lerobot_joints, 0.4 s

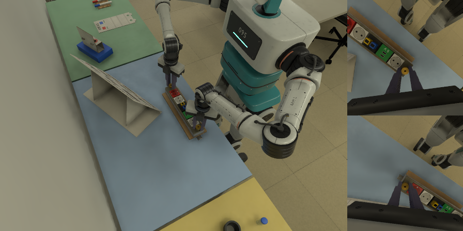R joints 92 40 -108 116 -96 74 49, 384 -148 74, 0 0 -100, -47 88 0, 23. L joints 92 38 -109 119 83 -74 -48, 368 137 73, 0 0 -100, -78 63 0, 24. Torso joints 390. Base. Camera 675 532 947, -22 -48 -85, -91 40 1
{"right_j1.pos": 92.0, "right_j2.pos": 39.6, "right_j3.pos": -108.3, "right_j4.pos": 116.2, "right_j5.pos": -96.2, "right_j6.pos": 74.1, "right_j7.pos": 48.9, "right_grip.pos": 18, "left_j1.pos": 92.2, "left_j2.pos": 38.2, "left_j3.pos": -108.9, "left_j4.pos": 118.7, "left_j5.pos": 83.0, "left_j6.pos": -73.9, "left_j7.pos": -47.9, "left_grip.pos": 19, "t1.pos": 390.4, "forward.pos": 0.0, "left.pos": 0.0, "turn_left.pos": 0.0}

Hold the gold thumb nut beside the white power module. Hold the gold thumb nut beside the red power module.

{"right_j1.pos": 90.8, "right_j2.pos": 40.0, "right_j3.pos": -106.6, "right_j4.pos": 116.4, "right_j5.pos": -96.9, "right_j6.pos": 74.8, "right_j7.pos": 100.2, "right_grip.pos": 0, "left_j1.pos": 94.2, "left_j2.pos": 38.0, "left_j3.pos": -111.0, "left_j4.pos": 118.9, "left_j5.pos": 83.8, "left_j6.pos": -72.3, "left_j7.pos": -98.8, "left_grip.pos": 0, "t1.pos": 388.6, "forward.pos": 0.1, "left.pos": 0.0, "turn_left.pos": 0.0}
